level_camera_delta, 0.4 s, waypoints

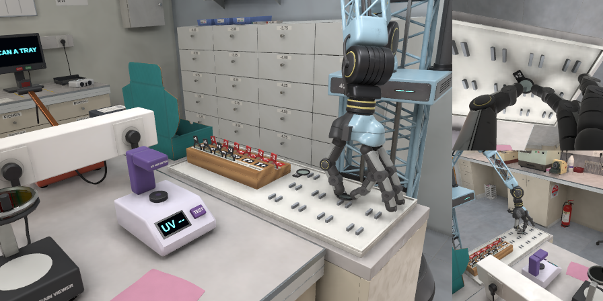R 261 388 747, -12 98 -12, 76 1 -65, 14, tips 0 -21 175, 30 104 172, 0 17 177, -30 104 172. Camera 430, -2 35 94, 100 5 0

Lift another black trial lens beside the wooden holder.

R499492502500501500486t500505498i500494504m500492497r500492504
